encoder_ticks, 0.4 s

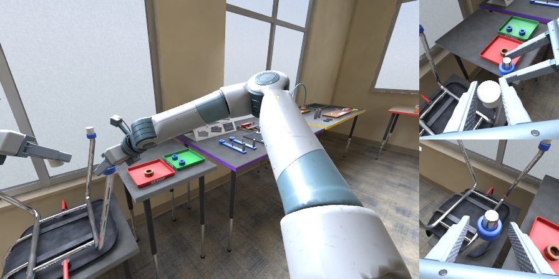R joints -51 138 49 109 -118 35 69, 764 -208 163, 75 25 -61, 31 -95 0, 70. L joints 83 11 -45 84 -111 80 5, 754 -86 248, 43 -65 -62, -84 -55 0, 36. Torso joints 453. Base. Camera 122 -67 478, 66 -66 -36, -71 -71 0
1473,3621,2600,3287,705,2441,2829,70,2988,2176,1532,2999,785,2958,2107,36,453,0,0,2048

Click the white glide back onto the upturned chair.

1608,3538,2570,3384,809,2480,2747,70,2996,2146,1519,2976,769,2947,2116,0,453,0,0,2048
